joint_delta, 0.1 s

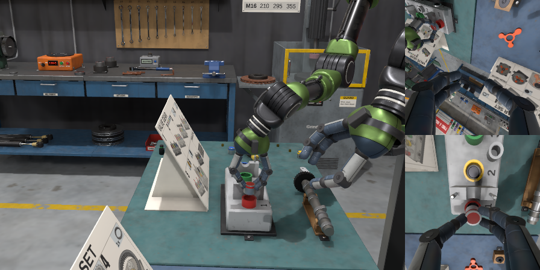R joints -54 31 59 -32 -65 -125, 485 252 140, 0 -1 -100, -99 -12 0, 17, tips 0 -16 145, 12 18 146, -12 18 146. L joints 63 12 116 15 -96 -125, 405 577 326, 62 -33 -72, -1 91 -42, 42, tips 0 30 145, 12 -29 147, -12 -29 147. Torso joints 736. Base. Camera 569 1191 585, 4 -95 -32, -100 -5 1

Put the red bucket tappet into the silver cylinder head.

R500501494499504503486t500513495i500489496m500489496 Lt500500500i500500500m500500500 B500500500
